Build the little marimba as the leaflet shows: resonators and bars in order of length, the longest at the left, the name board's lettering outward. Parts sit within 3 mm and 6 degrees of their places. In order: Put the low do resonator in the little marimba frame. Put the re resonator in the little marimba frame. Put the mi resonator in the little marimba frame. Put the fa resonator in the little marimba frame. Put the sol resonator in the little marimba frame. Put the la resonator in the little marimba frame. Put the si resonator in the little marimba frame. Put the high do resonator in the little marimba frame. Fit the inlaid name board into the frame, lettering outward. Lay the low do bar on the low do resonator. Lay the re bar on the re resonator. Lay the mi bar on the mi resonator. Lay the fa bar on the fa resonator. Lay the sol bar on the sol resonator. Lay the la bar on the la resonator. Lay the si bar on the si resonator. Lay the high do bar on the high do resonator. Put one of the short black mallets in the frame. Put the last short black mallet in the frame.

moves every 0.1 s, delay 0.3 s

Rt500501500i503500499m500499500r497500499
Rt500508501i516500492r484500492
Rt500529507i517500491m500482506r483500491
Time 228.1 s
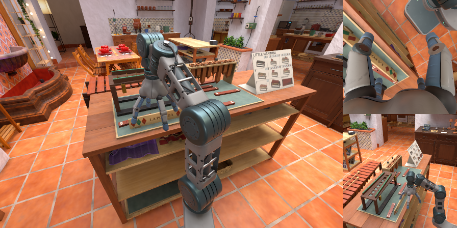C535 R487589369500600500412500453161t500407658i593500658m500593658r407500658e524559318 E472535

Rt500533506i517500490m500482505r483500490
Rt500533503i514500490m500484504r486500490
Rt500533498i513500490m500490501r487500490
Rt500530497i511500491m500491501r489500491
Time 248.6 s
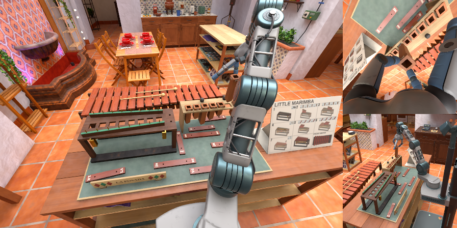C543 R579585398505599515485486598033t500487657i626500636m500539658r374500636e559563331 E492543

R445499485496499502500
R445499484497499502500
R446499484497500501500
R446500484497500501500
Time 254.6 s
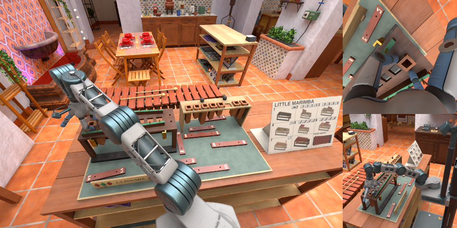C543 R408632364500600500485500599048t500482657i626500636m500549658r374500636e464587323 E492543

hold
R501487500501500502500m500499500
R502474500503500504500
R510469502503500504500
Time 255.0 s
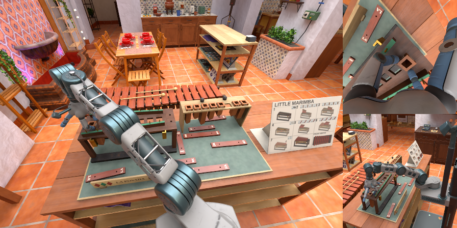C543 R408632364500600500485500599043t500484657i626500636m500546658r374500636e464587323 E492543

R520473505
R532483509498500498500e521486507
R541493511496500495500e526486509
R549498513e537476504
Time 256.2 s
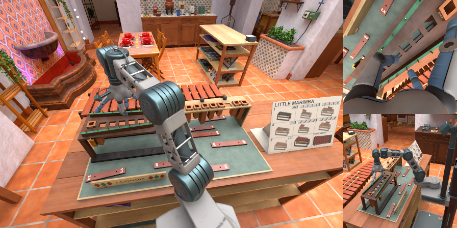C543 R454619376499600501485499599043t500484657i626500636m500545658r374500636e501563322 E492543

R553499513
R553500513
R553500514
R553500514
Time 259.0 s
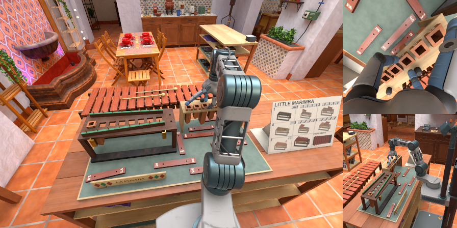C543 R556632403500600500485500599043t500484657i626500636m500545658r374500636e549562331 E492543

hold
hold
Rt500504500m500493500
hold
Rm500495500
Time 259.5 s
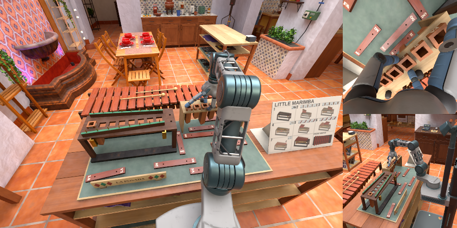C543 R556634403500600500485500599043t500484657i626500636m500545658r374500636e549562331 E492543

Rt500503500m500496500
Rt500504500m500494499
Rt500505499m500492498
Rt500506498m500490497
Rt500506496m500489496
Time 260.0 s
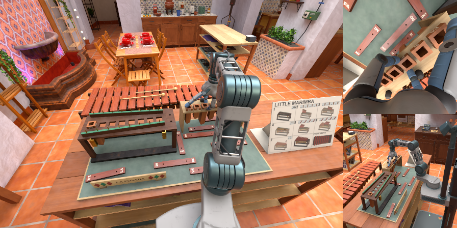C543 R556633403500600500485500599035t500487658i626500636m500541658r374500636e549562331 E492543

Rt500506495m500488496
hold
hold
hold
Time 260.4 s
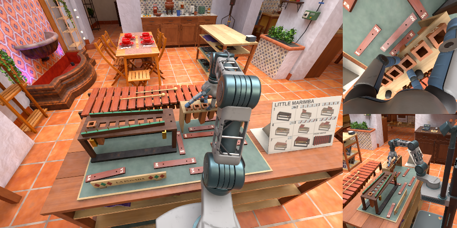C543 R556633403500600500485500599034t500488658i626500636m500540658r374500636e549562331 E492543

R500486500
R500472500
R500462499
R500458500
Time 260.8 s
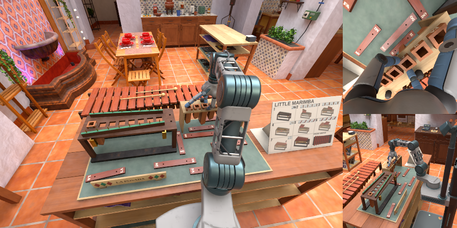C543 R556632403500600500485500599033t500488657i626500636m500540657r374500636e549562331 E492543

R500456500
R500456500
R499455500
R500456499
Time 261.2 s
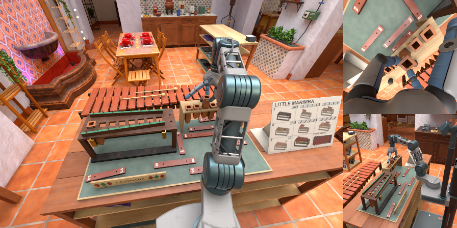C543 R556614403500600500485500599033t500488657i626500636m500540657r374500636e549562332 E492543

R497461495502500499500
R493467489505500499500
R483476484
R472486483
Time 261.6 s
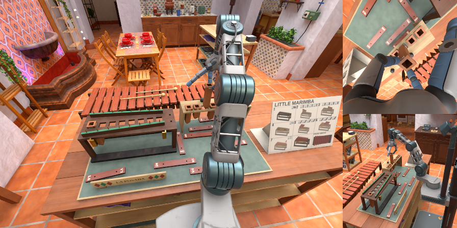C543 R555596402500600502485498599033t500488657i626500636m500540657r374500636e549565337 E492543

R460495484498500501500
R453499481496500501500
R450500478496500500500
R450500478497500500500
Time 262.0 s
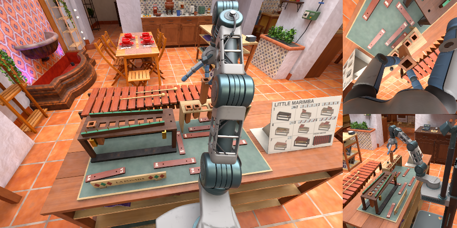C543 R544589395500600504486496599033t500488657i626500636m500540657r374500636e543561330 E492543

R450500478
R451500478
R450500480
R448500484
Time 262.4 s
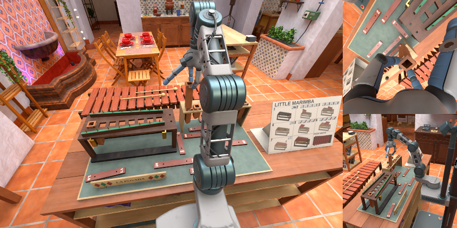C543 R523589386500600500486500599033t500488657i626500636m500540657r374500636e534558323 E492543

R447500488
R447500490
R447500491
R447500492
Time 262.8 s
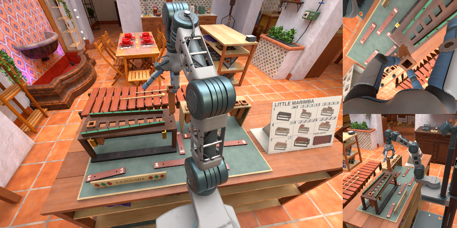C543 R501589378500600500486500599033t500488657i626500636m500540657r374500636e524558319 E492543

R447500491501499501500
R447500489502500502500
R447500488502500502500
R447500488503500503500
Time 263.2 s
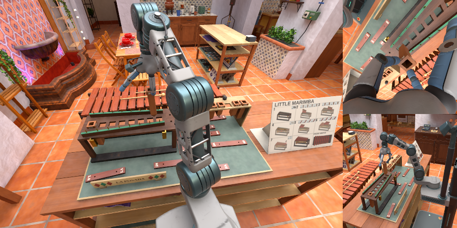C543 R478589374500600501485499599033t500488657i626500636m500540657r374500636e512560321 E492543

R447501488503499503500
R448501486503499504500
R448501486504500505500
R449501487504500505500
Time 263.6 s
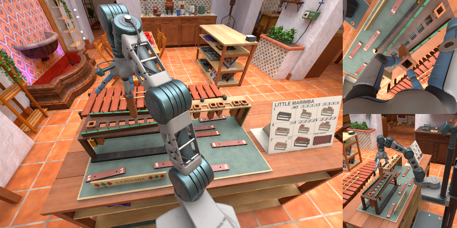C543 R456589369497600504485495599033t500488657i626500636m500540657r374500636e498563321 E492543

R453501487504500505500
R459503489503500505500
R471507494
R482511499499500501500
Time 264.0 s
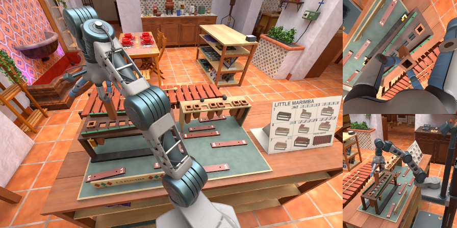C543 R434590363491599510486489598033t500488657i626500636m500540657r374500636e485567319 E492543

R491509501
hold
hold
hold
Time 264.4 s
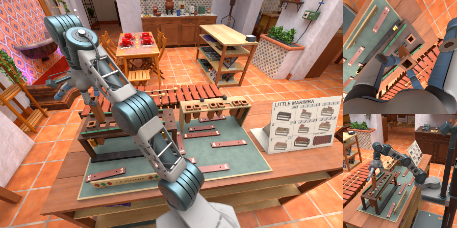C543 R425594362489599510486489598033t500488657i626500636m500540657r374500636e479571318 E492543

hold
hold
R497508503500500499500
R493516506499500498500
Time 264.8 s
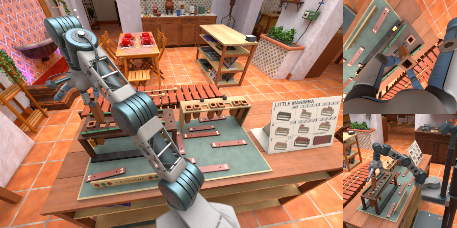C543 R425594362488599510486489598033t500488657i626500636m500540657r374500636e479570318 E492543

R491522507497500497500
R492524506497500497500
R493529506496500496500
R494535506495500495500
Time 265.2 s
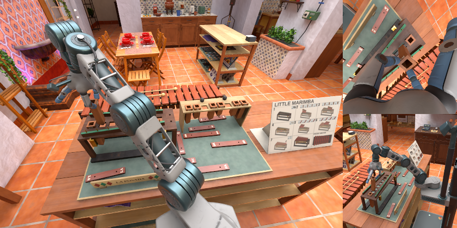C543 R423600364491599508486491599033t500488657i626500636m500540657r374500636e476573320 E492543

R494541506496500495500
R497542504497500496500
R500539501498500498500
R501537500
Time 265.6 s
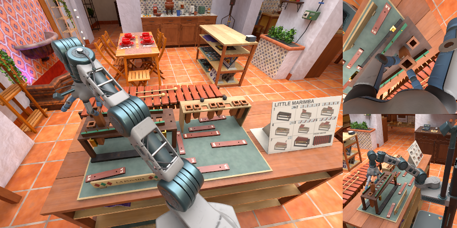C543 R420615366498600502486498599033t500488657i626500636m500540657r374500636e473578323 E492543

R501529499
R502518500e506498501
R501508500e503501503
Re502501502
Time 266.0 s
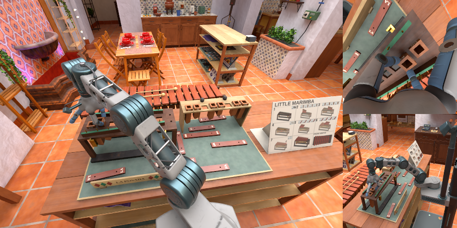C543 R420630366500600500486500599033t500488657i626500636m500540657r374500636e476575322 E492543

hold
hold
hold
Rt500496500m500508500
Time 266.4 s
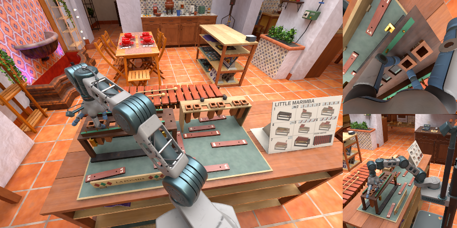C543 R420632366500600500486500599033t500488657i626500636m500540657r374500636e477575323 E492543

Rt500494500m500511500
Rt500493500m500512500
Rt500498500m500504500
Rt500501501m500498500
Rt500503501m500495500
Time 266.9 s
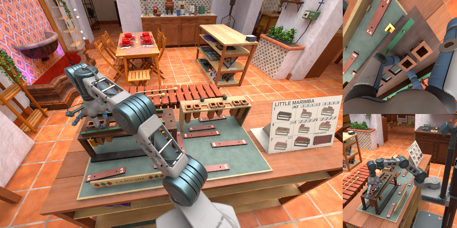C543 R420632366500600500486500599045t500484657i626500636m500547657r374500636e477575323 E492543

hold
Rt500501500m500497500
hold
hold
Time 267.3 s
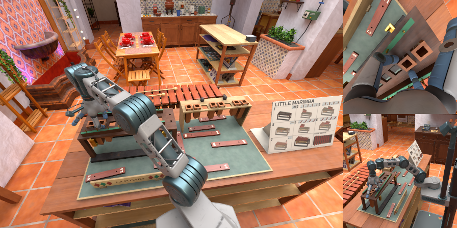C543 R420632366500600500486500599045t500484658i626500636m500547657r374500636e477575323 E492543

R500487500e495500497
R502473500e494501498
R509469501e500499500
R520473504e509493501
R532482508
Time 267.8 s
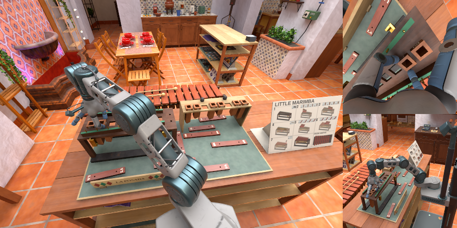C543 R420628366500600500486500599042t500484658i626500636m500545657r374500636e476575322 E492543

R542492510
R549498511
R553500512
R554500512
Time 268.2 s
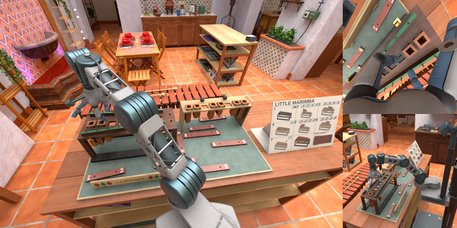C543 R430618368499600500486500599042t500484658i626500636m500545657r374500636e485569322 E492543

R554500512
R554500512
R554500512
R554500512
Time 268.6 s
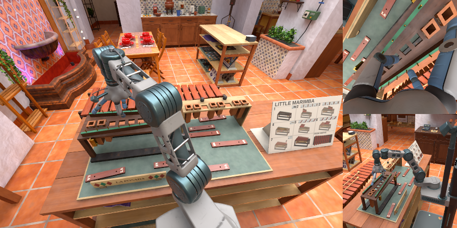C543 R449618373500600500485500599042t500484658i626500636m500545657r374500636e498563320 E492543

R554500512
R554499512
R554499512
R554500513
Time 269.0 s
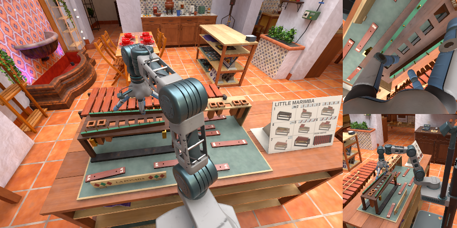C543 R475618379499600500486500599042t500484658i626500636m500545657r374500636e515558318 E492543

R554500513
R553499512
R554499512
R554500512
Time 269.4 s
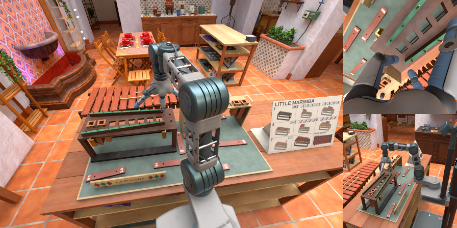C543 R498618384499600500485500599042t500484658i626500636m500545657r374500636e526557317 E492543

R554500512
R553500512
R553499512
R553499513
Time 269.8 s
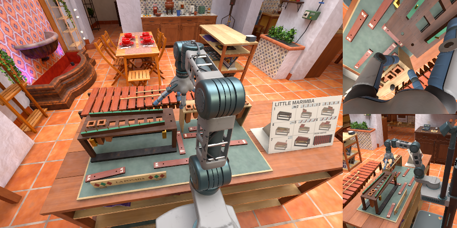C543 R521618389499600500485500599042t500484658i626500636m500545657r374500636e535557319 E492543

R554500513
R554500512
R554499512
R553499512
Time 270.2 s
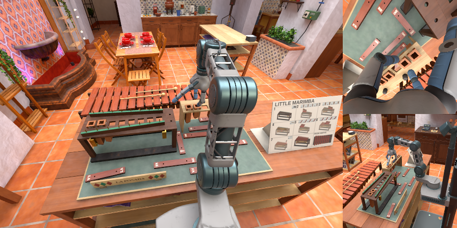C543 R544618395499600500486500599042t500484658i626500636m500545657r374500636e545559324 E492543

R553499513
R554499513
R554499512
R554499513
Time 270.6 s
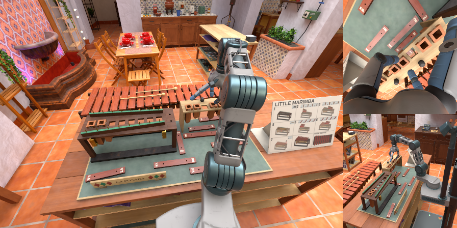C543 R564618399500600500485500599042t500484658i626500636m500545657r374500636e553561329 E492543

R553499513
R554500512502500499500
R553501511503500498500
R546506510504500497500
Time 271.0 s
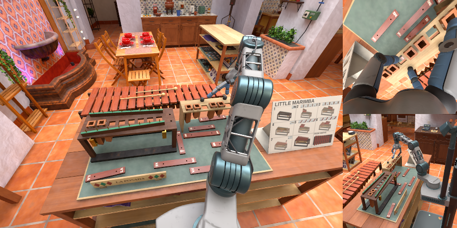C543 R589618405499600500486500599042t500484658i626500636m500545657r374500636e568570341 E492543

R537513509504500497500
R523519506502500499500
R511521503499500500500
R503515502
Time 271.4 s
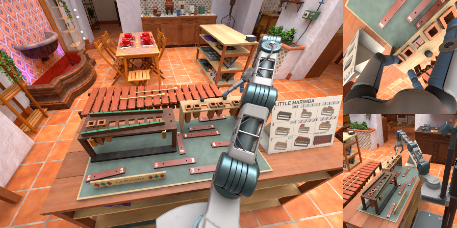C543 R610620410502600504485497599042t500484658i626500636m500545657r374500636e580581347 E492543

hold
hold
hold
hold
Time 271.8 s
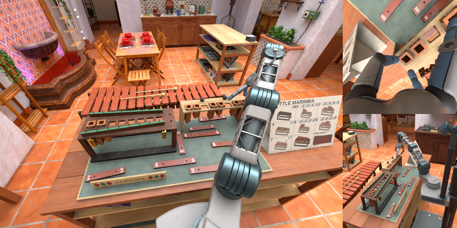C543 R615627411502600503485497599042t500484658i626500636m500545657r374500636e582583348 E492543

R500506501499500501500
R500513500497500502500
R500516500
R500513500
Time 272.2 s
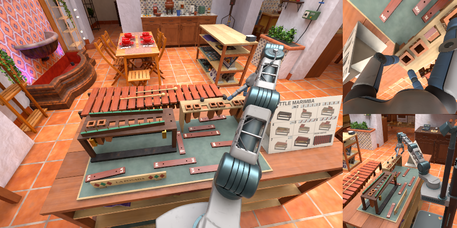C543 R615627411502600503485497599042t500484658i626500636m500545657r374500636e582584348 E492543

R499506499499500500500
R500502500
R501501501500500500500
R500500500
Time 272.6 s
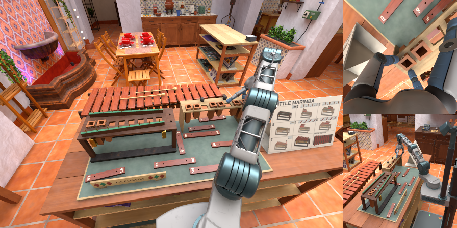C543 R615633411500600500485500599042t500484658i626500636m500545657r374500636e583585349 E492543

hold
hold
Rt500504500m500494500
hold
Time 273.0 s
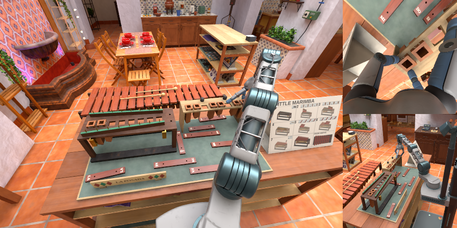C543 R615633411500600500485500599042t500484658i626500636m500545657r374500636e583585349 E492543

hold
Rt500502500m500496500
Rt500503499m500493500
Rt500505498m500491499
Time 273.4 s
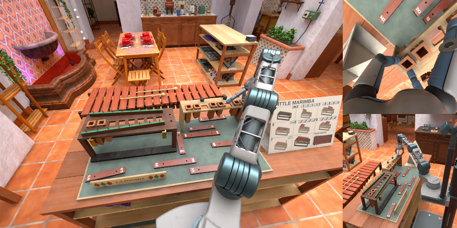C543 R615633411500600500485500599035t500487658i626500636m500541658r374500636e583585349 E492543

Rt500506497m500490498
Rt500506496m500489497
Rt500507496m500488496
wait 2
R499486499502500499500
R499471497504500498500
